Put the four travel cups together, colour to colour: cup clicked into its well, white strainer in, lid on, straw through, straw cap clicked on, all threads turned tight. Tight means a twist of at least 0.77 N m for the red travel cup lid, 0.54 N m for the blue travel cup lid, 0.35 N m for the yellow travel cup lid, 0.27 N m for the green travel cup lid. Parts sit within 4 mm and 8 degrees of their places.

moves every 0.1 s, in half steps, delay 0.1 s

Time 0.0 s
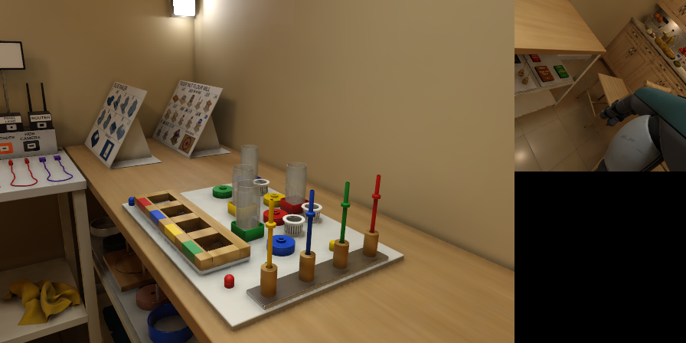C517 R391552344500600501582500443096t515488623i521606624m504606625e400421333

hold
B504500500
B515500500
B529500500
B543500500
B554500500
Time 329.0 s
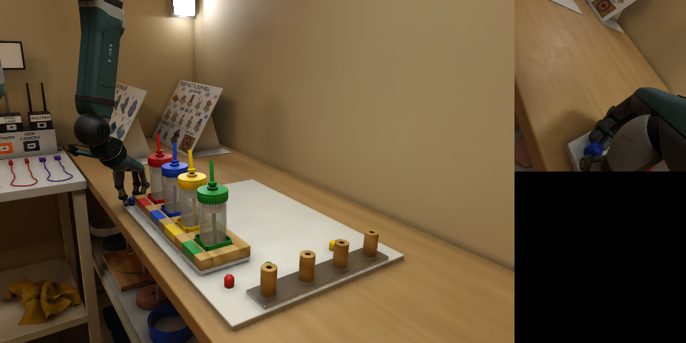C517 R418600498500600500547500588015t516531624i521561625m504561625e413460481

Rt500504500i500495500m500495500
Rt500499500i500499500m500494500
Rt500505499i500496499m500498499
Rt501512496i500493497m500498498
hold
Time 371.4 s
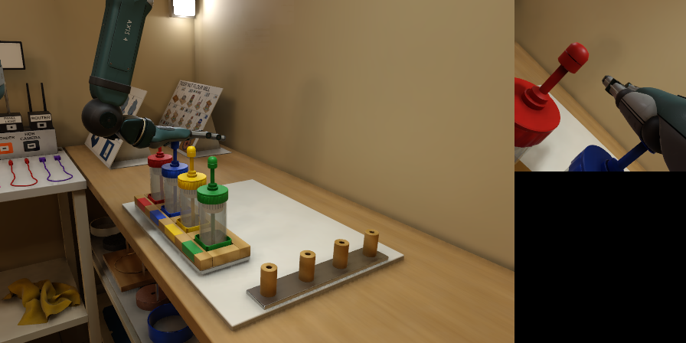C517 R460571477536590526571456555029t556604574i527643597m504654602e438450456

R499502504
R499500503
R499500503
R499498503
R499494504504500499500
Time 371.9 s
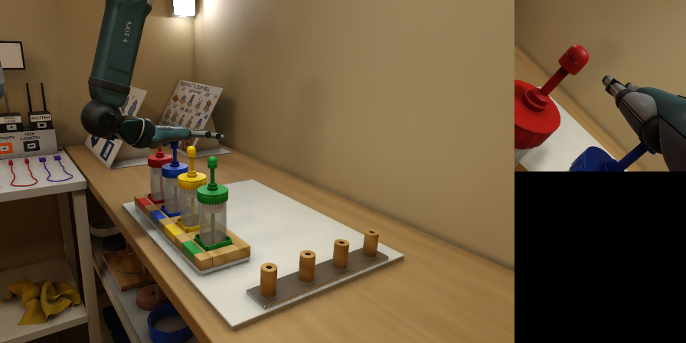C517 R460571478536589527570455555029t556604574i527643597m504654602e438450456

R499486503505500496500
R500470500
R512462485502506499500
R534470457500514500500
R551484432500522500500
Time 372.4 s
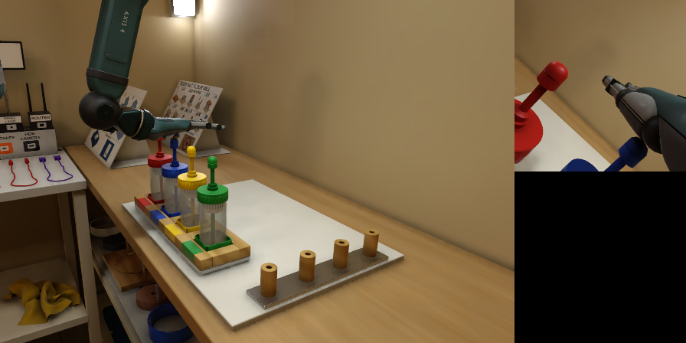C517 R463564475539588527572453551029t556604574i527643597m504654602e438444452

R557498419500526500500
R550504424500524500500
R535504440500518500500
R521502461500512500500
R511502482
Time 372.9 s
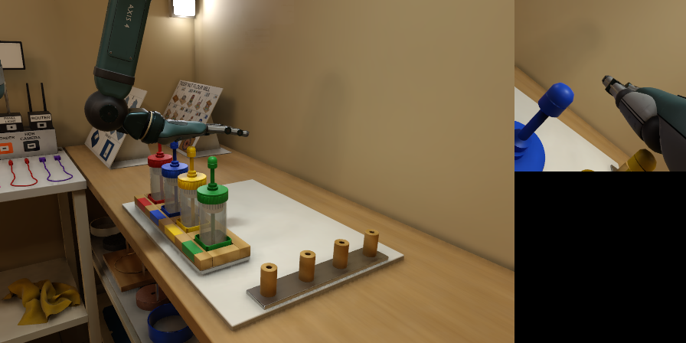C517 R474564458542588520580453537029t556604574i527643597m504654602e444444441

hold
hold
hold
R499514498
R500530500
R500538500
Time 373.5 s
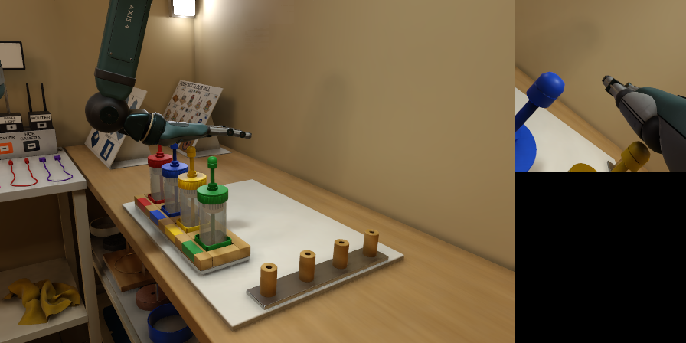C517 R474566458543588520580453536029t556604574i527643597m504654602e446447440

R500534500
R498528501
R496528499
R499530503
R499532503
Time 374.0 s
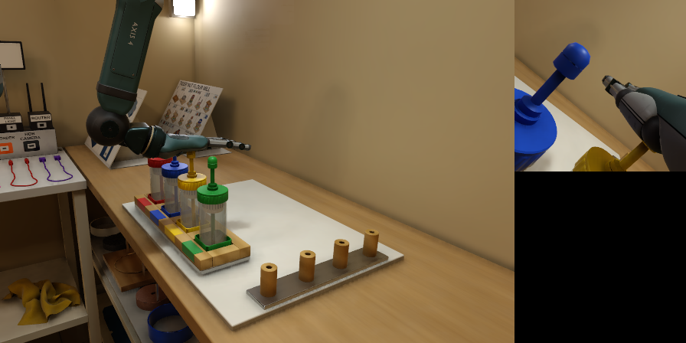C517 R474571457542589519581454537029t556604574i527643597m504654602e447451441

hold
R501530502503500495500
hold
hold
hold
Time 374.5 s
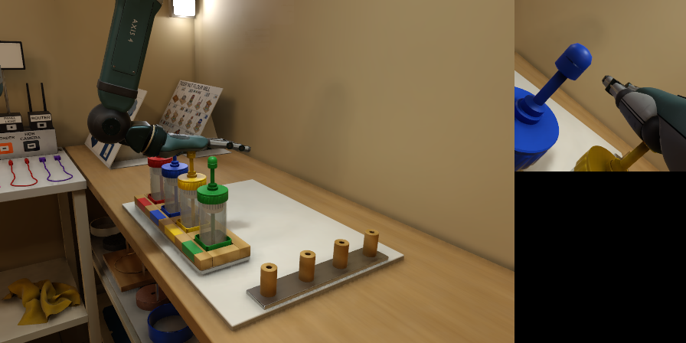C517 R474571458540590518581456538029t556604574i527643597m504654602e447450441

R504510501
R506490498
R508472499
R508458491504504492500
R525464466503510495500
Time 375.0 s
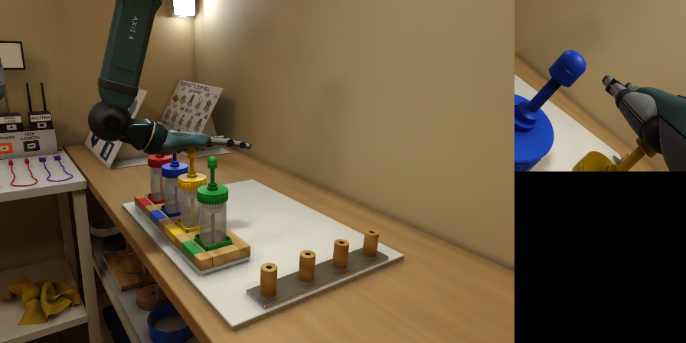C517 R475568458542589519581454537029t556604574i527643597m504654602e446446440

R545478440501518497500
R556494422500524500500
R553502419500524500500
R538504432500518500500
R524502454499512498500
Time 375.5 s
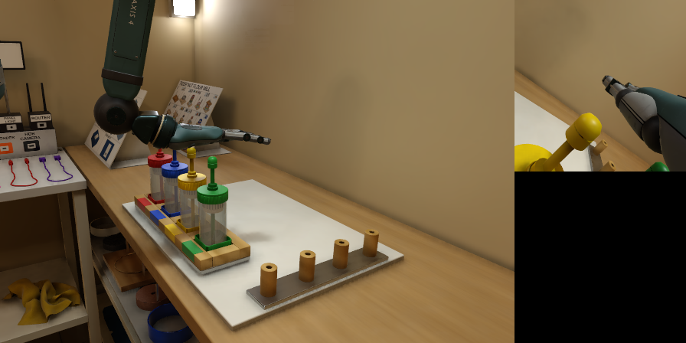C517 R486564442545588513585453523029t556604574i527643597m504654602e449443427

R513502475499506498500
hold
hold
hold
R501514497
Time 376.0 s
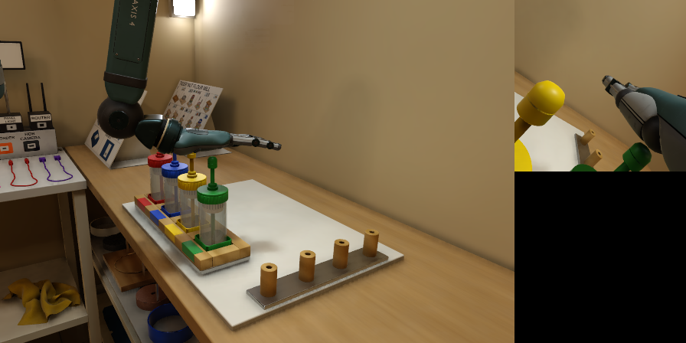C517 R489564437546588510586453519029t556604574i527643597m504654602e450444425

R503530497
R501538497
R499536498501500502500
R497530499
R496530499
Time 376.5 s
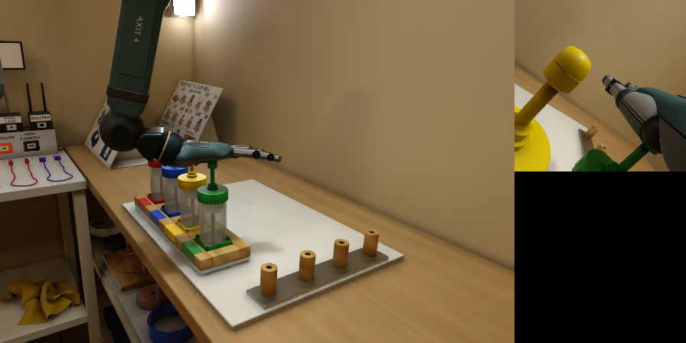C517 R489571437546588510586453519029t556604574i527643597m504654602e452450425

R499532503
R501532502
R501532504503500497500
hold
hold
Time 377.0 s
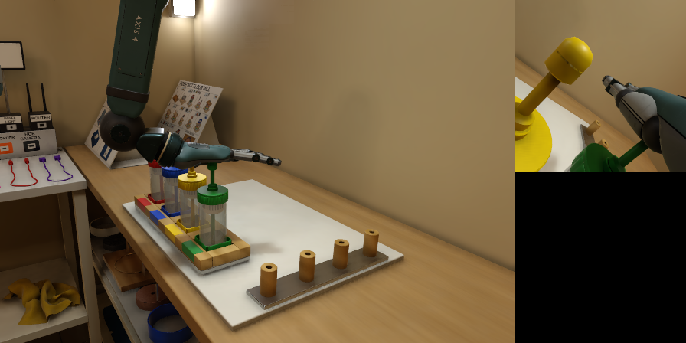C517 R488571436544589508587455520029t556604574i527643597m504654602e452449424

hold
R501510510
R503490509
R506474511
R501458508
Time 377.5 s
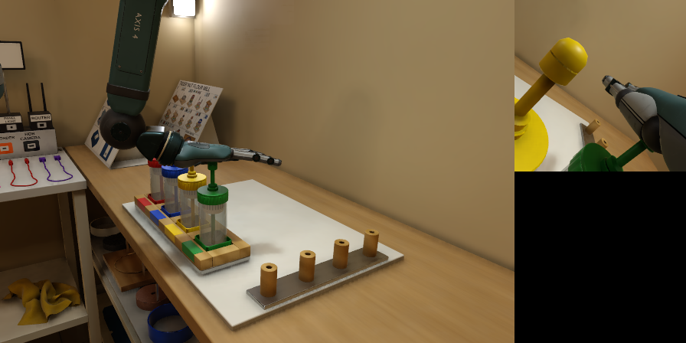C517 R489570436544589509587455520029t556604574i527643597m504654602e451447424

R497438505
R492424501
R473426494
R451438491
R451458491
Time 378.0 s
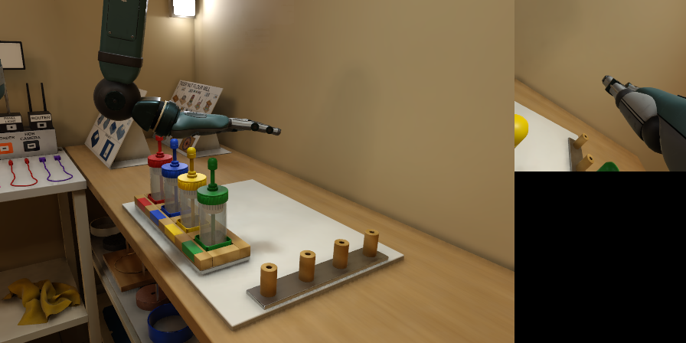C517 R485553436546588510586453519029t556604574i527643597m504654602e443431423

R466476493
R484492495
R495498497500500500500
hold
hold
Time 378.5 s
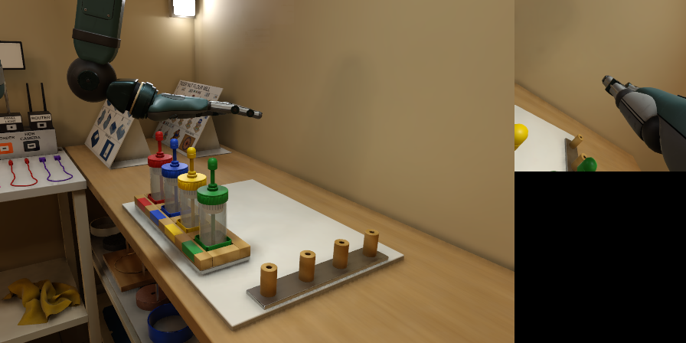C517 R479549434546588510586453519029t556604574i527643597m504654602e441428422

hold
hold
hold
hold
hold
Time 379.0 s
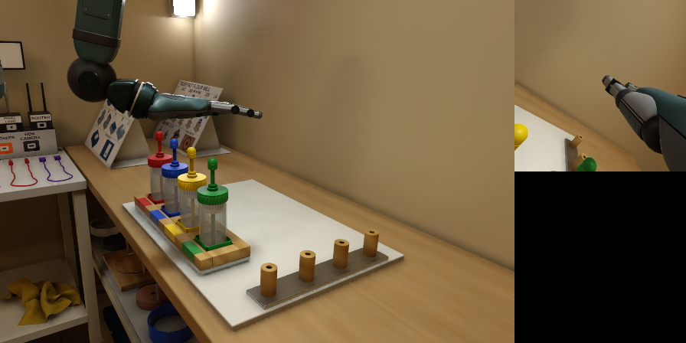C517 R479549434546588510586453519029t556604574i527643597m504654602e441428422

hold
hold
hold
hold
hold
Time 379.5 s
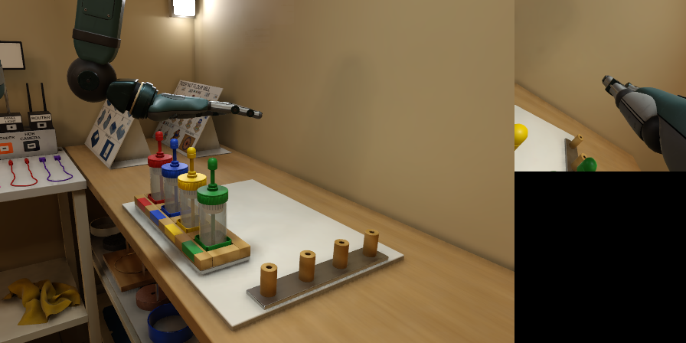C517 R479549434546588510586453519029t556604574i527643597m504654602e441428422

done
